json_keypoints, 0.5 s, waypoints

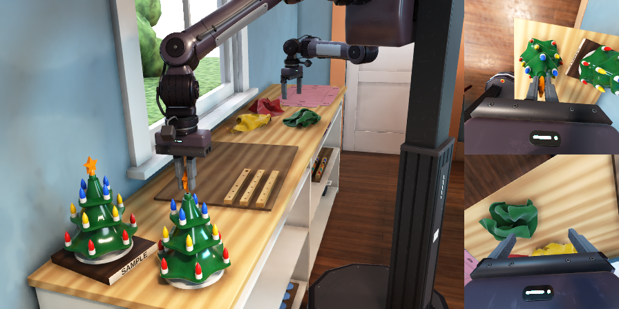R 582 -310 165, 0 0 -100, 0 100 0, 110. L 166 760 228, 1 0 -100, 92 40 1, 12. Base. Camera -494 1368 626, 61 -71 -35, -77 -64 -4
{"right": {"points": [582.0, -309.3, 285.4, 581.8, -374.5, 165.5, 581.8, -244.5, 165.3]}, "left": {"points": [165.6, 759.4, 348.4, 181.0, 766.1, 228.5, 151.5, 753.3, 228.3]}, "base": [0.0, 0.0, 0.000]}

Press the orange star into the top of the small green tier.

{"right": {"points": [581.8, -310.2, 285.1, 581.6, -375.3, 165.2, 581.7, -245.3, 165.1]}, "left": {"points": [166.4, 760.1, 341.4, 175.7, 764.2, 221.4, 157.2, 755.9, 221.4]}}
